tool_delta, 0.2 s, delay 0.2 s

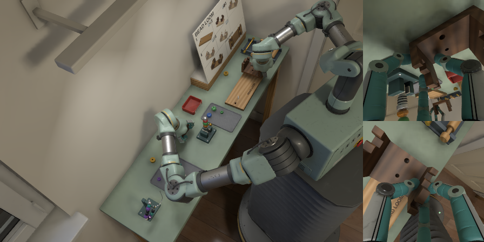R 266 1233 1093, 15 92 37, 90 2 -43, 6, tips 0 -16 146, 4 7 142, -7 6 143. L -123 1278 799, 24 91 35, -83 0 56, 41, tips 0 29 147, 25 -14 146, -25 -14 146. Base. Camera 1309, -9 83 55, 99 11 0

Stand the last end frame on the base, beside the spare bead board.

R498502512499500499496t501521488i486488488m517489487 L500500500500500500501t500500500i500500500m500500500 B500500500
